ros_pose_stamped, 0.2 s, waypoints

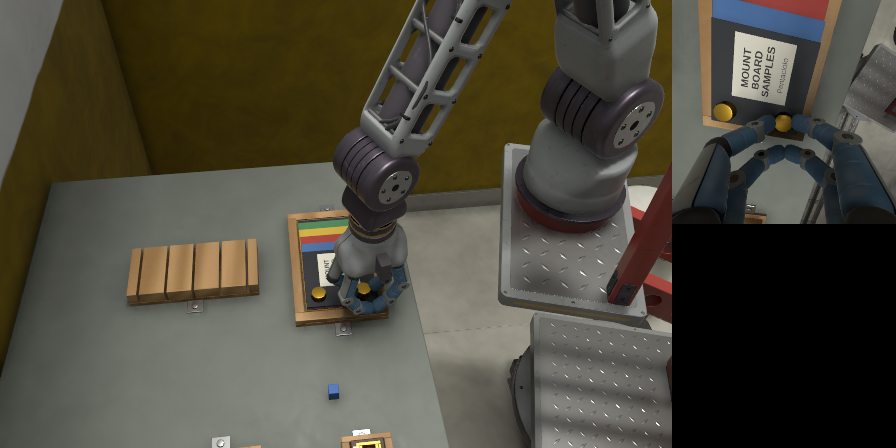R 576 276 902, 0 0 -100, -87 -49 0, 15, tips 19 -16 146, 18 16 146, -18 6 142, -18 -6 142. Base. Camera 518 815 1660, 13 -66 -74, -98 -19 0
pose: {position: {x: 0.5755, y: 0.2756, z: 0.9019}, orientation: {x: -0.863, y: 0.506, z: 0.001, w: 0.000}}
gripper: {position: 0.0153}
thumb: {thumb_x: 0.0186, thumb_y: -0.0158, thumb_z: 0.1462}
index: {index_x: 0.0184, index_y: 0.0155, index_z: 0.1459}
middle: {middle_x: -0.0184, middle_y: 0.0061, middle_z: 0.1423}
ring: {ring_x: -0.0184, ring_y: -0.0056, ring_z: 0.1424}
base: {forward: 0.0000, left: 0.0000, turn_left: 0.000}

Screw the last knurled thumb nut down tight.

pose: {position: {x: 0.5763, y: 0.2762, z: 0.9021}, orientation: {x: -0.846, y: 0.534, z: 0.001, w: 0.000}}
gripper: {position: 0.0003}
thumb: {thumb_x: 0.0186, thumb_y: -0.0012, thumb_z: 0.1404}
index: {index_x: 0.0184, index_y: -0.0028, index_z: 0.1385}
middle: {middle_x: -0.0184, middle_y: -0.0024, middle_z: 0.1382}
ring: {ring_x: -0.0184, ring_y: 0.0028, ring_z: 0.1383}
base: {forward: 0.0000, left: 0.0001, turn_left: 0.000}
